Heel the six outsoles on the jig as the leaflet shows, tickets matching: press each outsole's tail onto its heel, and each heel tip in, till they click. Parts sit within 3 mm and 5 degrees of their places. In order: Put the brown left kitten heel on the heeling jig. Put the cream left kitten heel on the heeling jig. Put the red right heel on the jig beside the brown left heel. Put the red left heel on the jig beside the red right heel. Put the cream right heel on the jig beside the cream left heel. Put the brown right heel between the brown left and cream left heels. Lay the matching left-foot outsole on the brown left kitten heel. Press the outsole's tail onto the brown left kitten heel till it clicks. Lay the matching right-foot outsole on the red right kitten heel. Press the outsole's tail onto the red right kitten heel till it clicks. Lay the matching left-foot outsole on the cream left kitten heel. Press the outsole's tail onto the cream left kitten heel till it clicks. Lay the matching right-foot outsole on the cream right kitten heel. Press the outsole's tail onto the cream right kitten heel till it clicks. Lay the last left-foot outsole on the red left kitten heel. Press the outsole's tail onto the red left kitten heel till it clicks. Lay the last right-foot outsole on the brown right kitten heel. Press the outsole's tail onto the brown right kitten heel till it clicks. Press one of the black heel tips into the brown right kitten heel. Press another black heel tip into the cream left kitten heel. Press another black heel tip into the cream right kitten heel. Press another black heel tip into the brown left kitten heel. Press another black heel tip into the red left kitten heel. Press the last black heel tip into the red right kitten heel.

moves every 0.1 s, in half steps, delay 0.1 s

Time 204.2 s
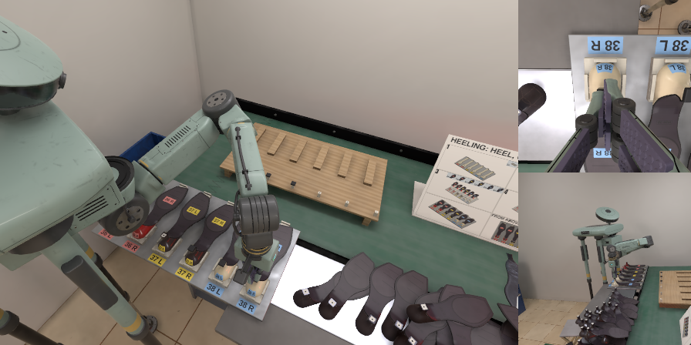C545 R503664326501600500409501542000e479604413

R501504498
R500508500
R500514500e501498498
R500520500
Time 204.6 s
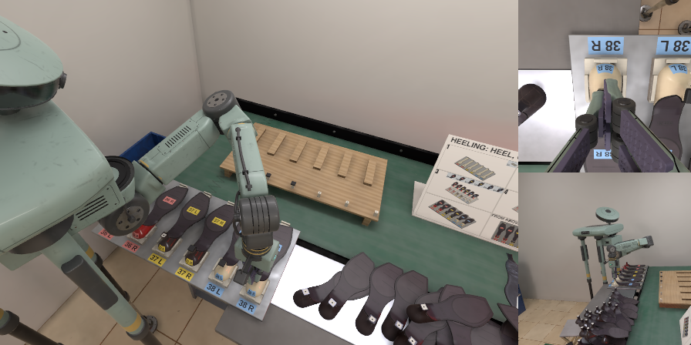C545 R503664325501600499409501542000e479604413

R500522500
R500520500
R500516500
hold
hold
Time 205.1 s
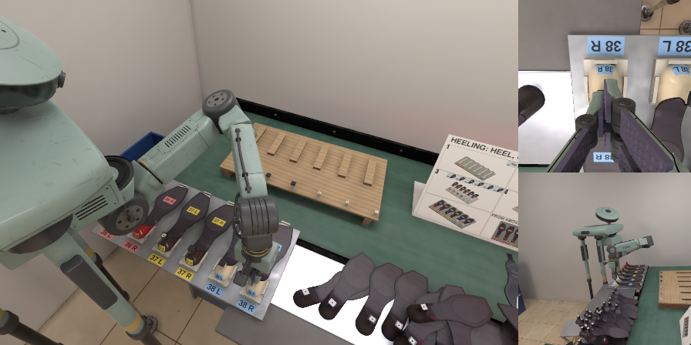C545 R503666325501600499409501542000e479604413

R500508500
R501498502501500502526
R504482509
R507466520
R516470550
